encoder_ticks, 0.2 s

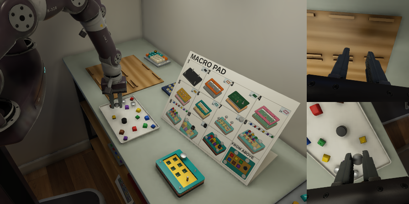R joints -43 55 21 83 1 22 -39, 373 101 61, 0 0 -100, -99 16 0, 22. L joints 40 49 8 103 0 20 -31, 365 442 120, -1 -1 -100, -15 99 -1, 36. Torso joints 862. Base. Camera 321 -674 683, 20 75 -63, 96 -27 -1
1564,2669,2285,2992,2059,2293,1601,22,2498,2602,2142,3224,2048,2277,1695,36,862,0,0,2048

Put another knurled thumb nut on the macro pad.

1639,2629,2295,3027,2047,2294,1422,17,2497,2602,2142,3222,2047,2278,1696,36,862,0,0,2048
